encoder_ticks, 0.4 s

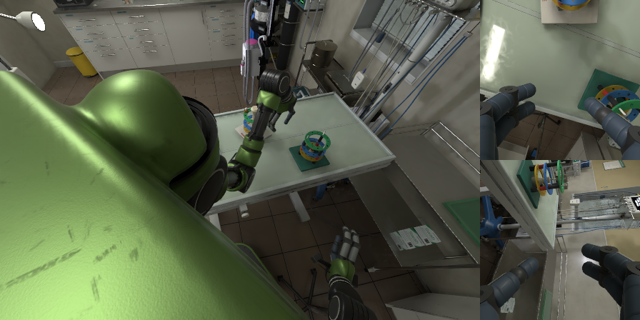R joints -25 -35 144 0 -68 1, 408 -72 197, 90 41 -17, 16 7 99, 49, tips 0 -34 145, 12 33 146, -12 33 146. L joints 23 25 116 21 -105 160, 555 384 260, 0 -1 -100, 99 -15 0, 56, tips 0 37 146, 12 -36 147, -12 -36 147. Torso joints 655. Base. Head 52 57. Camera 76 56 812, 34 43 -84, 79 -62 0
1768,1645,3683,2047,1274,2054,49,0,-34,145,12,33,146,-12,33,146,2314,2338,3369,2284,855,3874,56,0,37,146,12,-36,147,-12,-36,147,655,0,0,2048,2639,2692

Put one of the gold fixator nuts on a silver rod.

1768,1646,3683,2047,1274,2054,49,0,-34,145,12,33,146,-12,33,146,2475,2281,3468,2348,784,3838,22,0,11,140,12,-15,143,-12,-14,143,655,0,0,2048,2638,2692
